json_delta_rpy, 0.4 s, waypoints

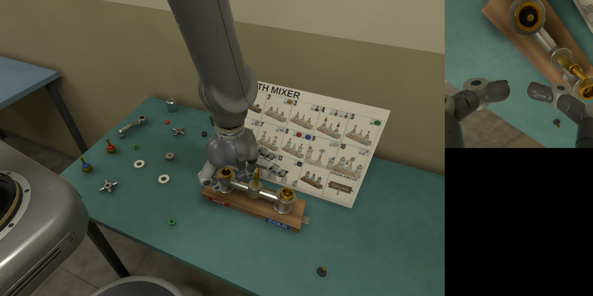R 434 -198 151, 7 -5 -100, 77 -64 8, 19, tips 0 -23 157, 30 123 159, 0 20 160, -30 121 160. Camera 72 -367 661, 62 34 -70, 49 -87 1

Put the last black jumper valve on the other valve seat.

{"arm": {"position": {"x": -37.2, "y": -149.4, "z": -43.7}, "rotation": {"roll": 0.0, "pitch": 0.3, "yaw": -2.5}, "thumb": {"thumb_x": 0.0, "thumb_y": -0.1, "thumb_z": 0.5}, "index": {"index_x": 0.0, "index_y": 1.1, "index_z": -1.0}, "middle": {"middle_x": 0.0, "middle_y": 0.2, "middle_z": -0.1}, "ring": {"ring_x": 0.0, "ring_y": 2.0, "ring_z": -1.8}}}
